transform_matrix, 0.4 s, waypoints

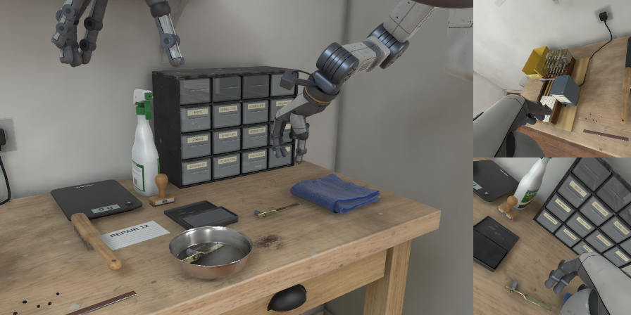R 353 -179 159, 0 1 -100, 72 -70 -1, 40, tips 16 20 125, 23 74 125, 6 75 125, -10 40 66, -21 39 59. L 511 242 384, 0 0 -100, -100 0 0, 96, tips 15 12 123, 21 -106 124, 4 -106 125, -13 -107 122, -28 -104 102. Camera 280 721 414, 20 -94 -28, -98 -21 1
right matrix: 0.698 0.716 -0.004 0.353 0.716 -0.698 0.008 -0.179 0.003 -0.008 -1.000 0.159; gripper: 0.040; thumb: 0.016 0.020 0.125; index: 0.023 0.074 0.125; middle: 0.006 0.075 0.125; ring: -0.010 0.040 0.066; little: -0.021 0.039 0.059
left matrix: 0.000 -1.000 0.000 0.511 -1.000 0.000 0.000 0.242 0.000 0.000 -1.000 0.384; gripper: 0.096; thumb: 0.015 0.012 0.123; index: 0.021 -0.106 0.124; middle: 0.004 -0.106 0.125; ring: -0.013 -0.107 0.122; little: -0.028 -0.104 0.102

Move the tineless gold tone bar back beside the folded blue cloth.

done
